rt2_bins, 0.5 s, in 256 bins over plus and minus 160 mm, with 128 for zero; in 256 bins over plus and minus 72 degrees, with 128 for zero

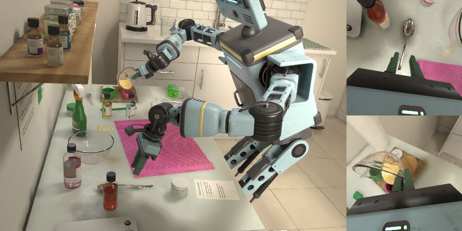R 545 -421 113, 57 -52 -63, -69 -73 -2, 6. L 617 387 82, 34 2 -94, 6 -100 1, 30. Base. Camera 744 1284 714, -23 -88 -43, -97 20 10

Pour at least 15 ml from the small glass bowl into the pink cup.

0 122 138 131 105 116 129 255 128 128 128 128 128 128 186 128 128 128
